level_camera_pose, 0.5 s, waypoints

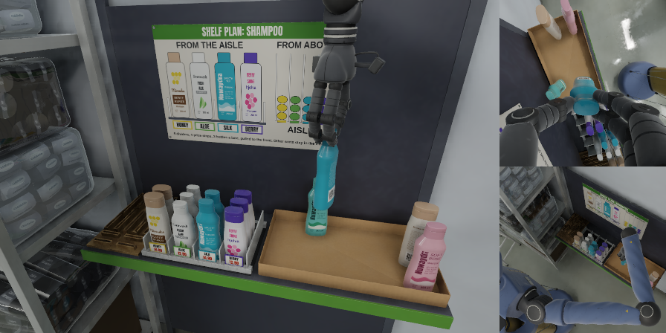R 169 226 611, 1 100 0, -60 0 -80, 25, tips 0 -23 176, 15 25 178, -15 25 178. Base. Camera 605, -1 45 90, 100 2 0
R542556403501600500440500420025t500500500i500500500m500500500 B500500500

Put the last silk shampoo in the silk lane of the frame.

R510556418500600500529500404011t500527488i500477492m500478492
